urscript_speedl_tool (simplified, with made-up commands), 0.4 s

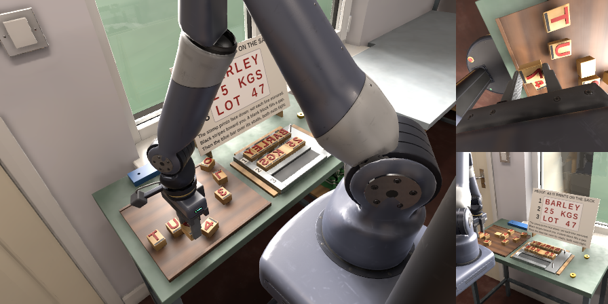R -131 549 419, -1 100 0, -66 0 76, 39. Base. Camera 621, -5 63 78, 100 8 0

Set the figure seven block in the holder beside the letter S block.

speedl(in_tool([-0.253, 0.000, -0.033, 0.01, 0.00, 0.01]), a=5)
rq_move(188)
set_base([0.000, 0.000, 0.000])
